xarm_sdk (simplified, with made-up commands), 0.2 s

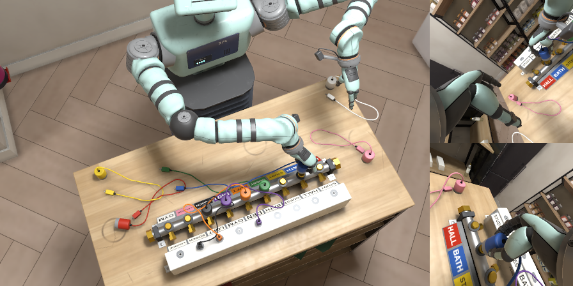R 567 131 145, -1 0 -100, 87 50 -1, 27, tips 12 16 104, 20 54 105, 5 57 105. L 443 310 278, 0 0 -100, -100 0 0, 52, tips 12 5 105, 13 -83 105, 6 -37 62. Base. Camera 970 -275 1572, -38 11 -92, 37 93 -4
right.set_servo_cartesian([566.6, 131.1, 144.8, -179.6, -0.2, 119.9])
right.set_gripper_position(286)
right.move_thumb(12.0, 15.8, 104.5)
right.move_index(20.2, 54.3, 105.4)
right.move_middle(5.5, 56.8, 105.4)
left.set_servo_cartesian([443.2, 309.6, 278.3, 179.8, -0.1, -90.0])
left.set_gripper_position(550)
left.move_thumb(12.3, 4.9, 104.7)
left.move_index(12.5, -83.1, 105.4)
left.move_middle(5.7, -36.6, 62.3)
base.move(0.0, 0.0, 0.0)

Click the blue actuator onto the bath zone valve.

right.set_servo_cartesian([569.9, 131.7, 130.4, -180.0, -0.1, 119.8])
right.set_gripper_position(130)
right.move_thumb(14.5, 44.8, 95.5)
right.move_index(17.2, 39.7, 100.4)
right.move_middle(4.4, 42.6, 99.0)
left.set_servo_cartesian([443.0, 309.6, 278.2, 179.8, -0.1, -90.1])
left.set_gripper_position(553)
left.move_thumb(12.4, 5.6, 104.1)
left.move_index(12.7, -83.8, 105.1)
left.move_middle(5.7, -36.6, 62.4)
base.move(-0.1, -0.1, 0.0)
